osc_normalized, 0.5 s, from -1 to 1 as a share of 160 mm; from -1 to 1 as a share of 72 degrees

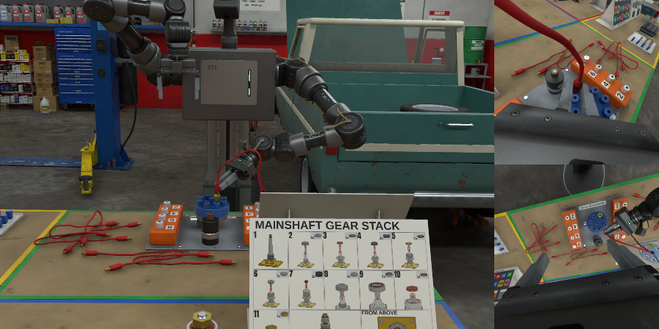R 348 -172 468, 0 0 -100, 0 100 0, 110. L 427 -28 176, 48 -71 -51, -83 -56 0, 15. Base. Camera 2073 -22 697, -96 5 -26, 4 100 2

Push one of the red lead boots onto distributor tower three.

[0.000, 0.000, 0.000, 0.000, 0.000, 0.000, -1.00, 0.007, -0.008, -0.005, 0.000, 0.000, 0.000, 0.99, 0.000, 0.000, 0.000]
